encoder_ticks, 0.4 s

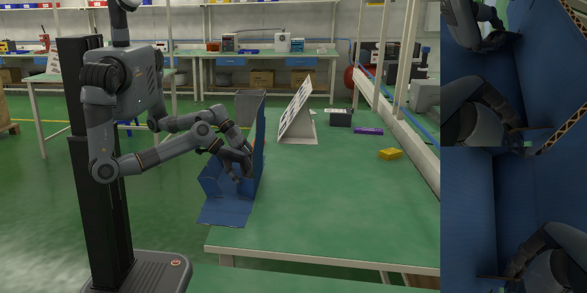R joints -5 13 -36 115 -27 -66 -4, 503 -141 836, 33 -50 -80, 84 55 1, 0, tips 14 37 121, 24 49 121, 6 57 124, -14 62 121. L joints -6 13 -34 120 1 -58 -43, 502 67 839, 56 22 -80, -38 93 -1, 0, tips 15 -39 122, 24 -52 123, 6 -57 124, -14 -62 119. Torso joints 661. Base. Camera 666 -1319 1413, -18 92 -35, 98 19 -2
1988,2200,1636,3357,1739,1298,1998,0,14,37,121,24,49,121,6,57,124,-14,62,121,1982,2193,1657,3414,2064,1394,1558,0,15,-39,122,24,-52,123,6,-57,124,-14,-62,119,661,0,0,2048

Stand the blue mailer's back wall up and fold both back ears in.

1962,2344,1667,3443,1962,1399,1847,0,21,58,112,24,43,118,6,47,120,-14,56,119,2026,2149,1577,3321,1801,1340,1883,0,23,-60,113,24,-47,120,6,-47,119,-14,-55,117,661,0,0,2048
